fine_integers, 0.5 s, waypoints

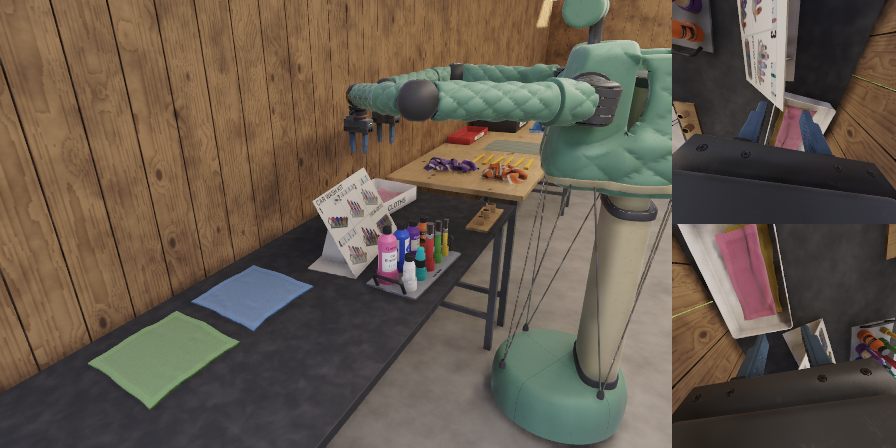R 784 -88 346, 0 0 -100, -94 33 0, 46. L 849 98 346, 0 0 -100, 94 -33 0, 46. Base. Camera 357 1766 774, 31 -86 -39, -95 -32 -5
78434,-8771,34621,18167,-25616,-13,4639,84894,9785,34626,-25581,-18191,-12,4560,0,0,0

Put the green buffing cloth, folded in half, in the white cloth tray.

78427,-8688,34624,18164,-25613,2,4639,84876,9841,34619,-25569,-18168,-13,4560,2383,10972,-75
